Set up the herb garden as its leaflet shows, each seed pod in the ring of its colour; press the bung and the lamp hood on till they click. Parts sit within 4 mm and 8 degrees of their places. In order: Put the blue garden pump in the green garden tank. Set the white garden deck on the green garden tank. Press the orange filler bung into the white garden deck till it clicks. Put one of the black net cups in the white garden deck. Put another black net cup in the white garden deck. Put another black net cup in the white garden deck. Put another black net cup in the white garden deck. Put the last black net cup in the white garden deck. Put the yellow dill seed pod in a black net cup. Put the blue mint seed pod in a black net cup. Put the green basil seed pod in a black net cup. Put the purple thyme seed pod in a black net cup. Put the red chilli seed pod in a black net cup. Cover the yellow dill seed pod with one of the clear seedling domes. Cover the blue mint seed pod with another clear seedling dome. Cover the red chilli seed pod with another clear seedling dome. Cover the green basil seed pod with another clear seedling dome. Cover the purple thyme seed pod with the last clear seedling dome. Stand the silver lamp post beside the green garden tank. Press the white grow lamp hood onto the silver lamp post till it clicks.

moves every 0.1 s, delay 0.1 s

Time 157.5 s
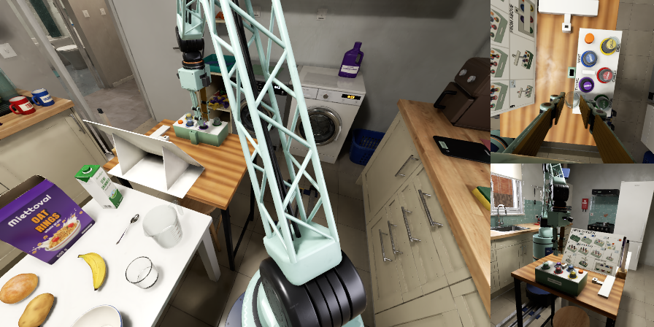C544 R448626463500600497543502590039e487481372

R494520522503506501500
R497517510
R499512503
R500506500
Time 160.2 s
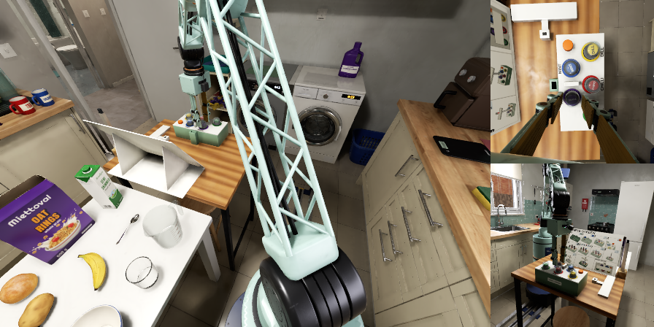C544 R444633473499600500552500586052e484489380

R487450495499504499500
R473447492499508499500
R460449488499513499500
R451455485499516500500
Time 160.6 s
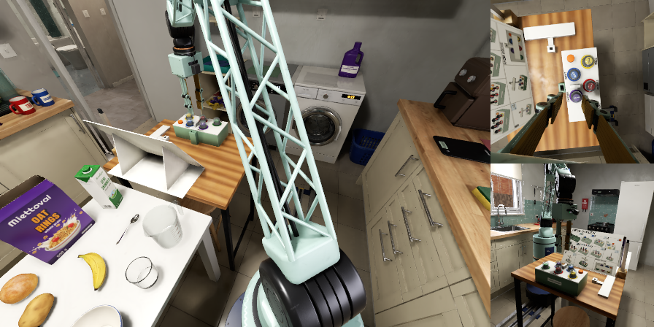C544 R437612471500600500559500580052e484483373

R445463483499518500500
R442469481499519500500
R438474480499520500500
R437477480499520500500
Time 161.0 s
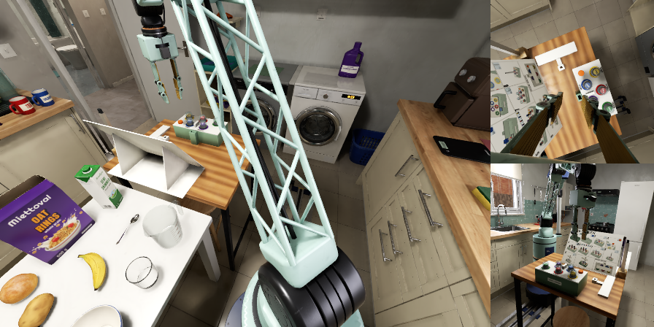C544 R413596464500600500579499561052e474481367

R436481481499520501500
R435485480499521501500
R434488480500521501500
R432491479500521501500
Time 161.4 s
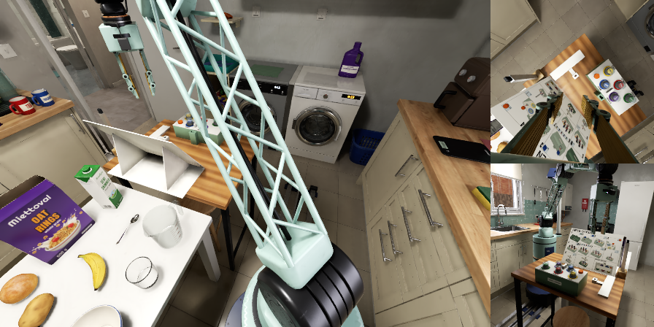C544 R386587456501600500594499534052e460487364

R433493479500522502500
R434497480499522502500
R438501481499520501500
R443507483500517501500
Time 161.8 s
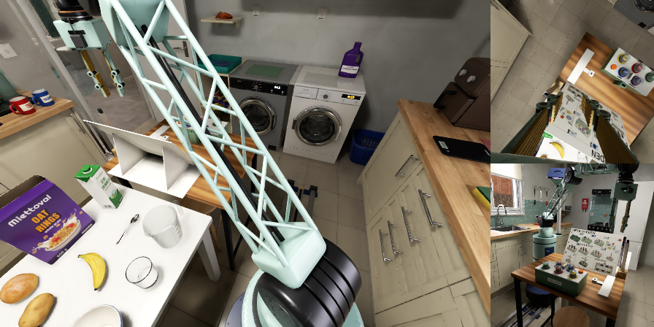C544 R359584448501600500600499503052e443498363

R455512486500514502500
R470517490500510502500
R483519495499505502500
R492517498
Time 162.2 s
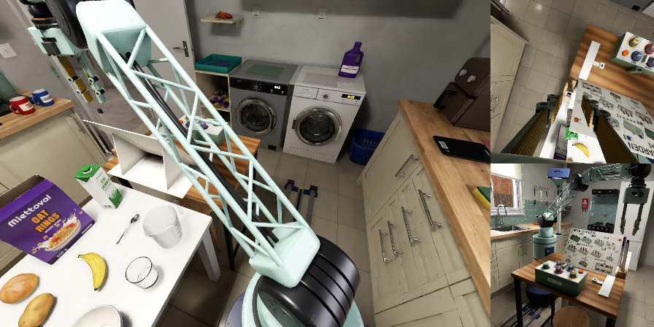C544 R342589442501600500599499484052e430510363

R498510500500501501500
R500503500
R500500500500500501500
hold
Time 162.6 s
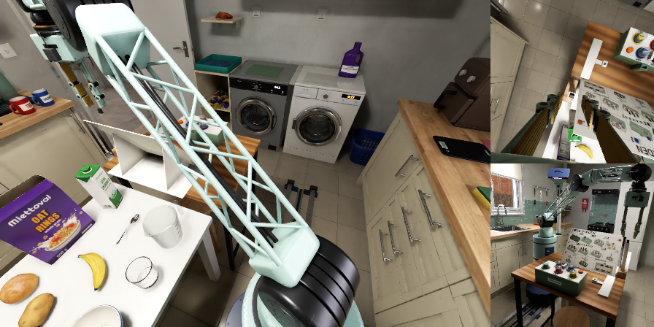C544 R341593442500600500599500483052e429511363

R500500500
R499500500500502500500
R499499501500506500500
R499498502500509500500
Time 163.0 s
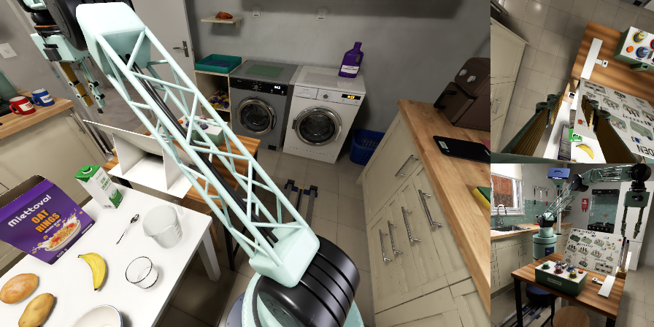C544 R341592442500600500598500481052e429511363

R500498502500510500500
R500501501500509500500
R499506501500507500500
R499511501500505500500
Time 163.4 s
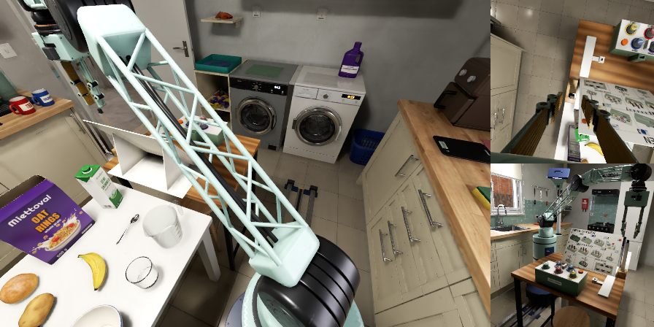C544 R341592443500600500595500467052e429512364

R500515501
R501520500
R500528500
R499537500
